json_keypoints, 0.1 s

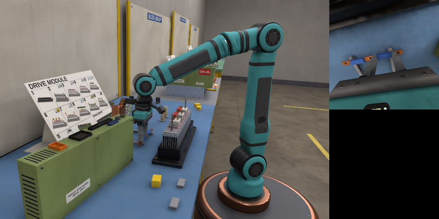R 542 217 30, 0 0 -100, 7 100 0, 41. Camera 297 1130 433, 16 -95 -28, -98 -18 4
{"arm": {"points": [541.8, 216.2, 150.4, 540.3, 186.2, 30.3, 544.5, 247.2, 30.5]}}

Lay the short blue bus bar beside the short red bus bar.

{"arm": {"points": [541.8, 216.7, 157.1, 540.5, 191.6, 37.0, 544.0, 242.6, 37.2]}}
